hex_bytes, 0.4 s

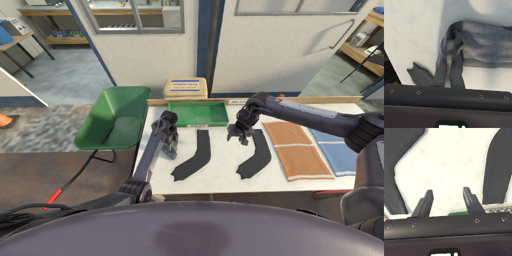R 235 618 365, 0 100 9, -100 0 3, 55. L -132 689 347, -9 95 -31, 28 32 90, 8. Base. Head 0 54. Camera 1576, 0 81 58, 100 0 0

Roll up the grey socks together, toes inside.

7FC7FD8038008008007F884793183B9D3769693F48800800800800800
